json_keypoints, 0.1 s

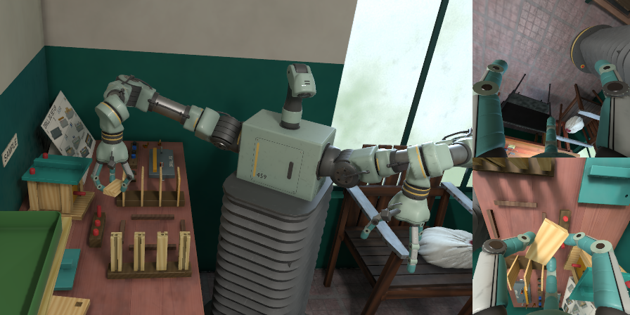R 415 -408 214, 1 -1 -100, 15 -99 1, 49, tips 0 -36 146, 26 15 145, -26 16 146. L 339 419 288, 0 0 -100, 0 -100 0, 142, tips 0 82 147, 71 -41 147, -71 -41 147. Base. Camera 1380 402 946, -83 -35 -44, -44 89 10
{"right": {"points": [413.5, -406.9, 334.3, 410.0, -374.0, 214.0, 420.2, -441.9, 214.7], "thumb": [0.0, -36.5, 146.2], "index": [26.0, 15.5, 145.4], "middle": [-25.9, 15.6, 145.5]}, "left": {"points": [339.3, 419.2, 408.4, 339.1, 338.1, 288.4, 339.0, 500.2, 288.3], "thumb": [0.0, 82.0, 146.6], "index": [71.1, -41.1, 146.5], "middle": [-71.1, -41.1, 146.5]}, "base": [0.0, 0.0, 0.000]}

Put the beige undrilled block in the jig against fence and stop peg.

{"right": {"points": [392.1, -378.6, 338.9, 388.4, -352.5, 218.8, 396.3, -405.3, 218.9], "thumb": [0.0, -27.4, 144.0], "index": [24.7, 8.8, 143.9], "middle": [-24.9, 9.7, 144.5]}, "left": {"points": [339.5, 419.3, 408.4, 339.2, 338.1, 288.5, 339.2, 500.2, 288.3]}, "base": [0.0, 0.1, 0.000]}
